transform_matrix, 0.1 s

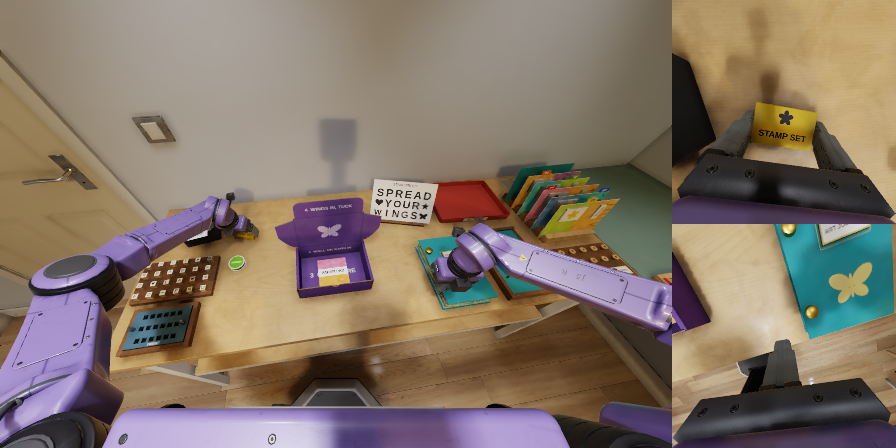R 390 -283 932, 8 0 -100, -1 -100 0, 0. L 661 352 818, 34 -4 -94, -11 -99 0, 79. Base. Head 0 50. Camera 127 0 1504, 64 0 -77, 0 -100 0
right matrix: 0.997 -0.005 0.083 0.390 -0.005 -1.000 0.001 -0.283 0.083 -0.001 -0.997 0.932; gripper: 0.000
left matrix: 0.934 -0.112 0.339 0.661 -0.104 -0.994 -0.039 0.352 0.341 0.001 -0.940 0.818; gripper: 0.079
base: 0.000 0.000 0.000
head: 0.000 0.874

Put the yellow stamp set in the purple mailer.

left matrix: 0.934 -0.112 0.339 0.661 -0.104 -0.994 -0.040 0.352 0.341 0.002 -0.940 0.825; gripper: 0.069
head: -0.002 0.874
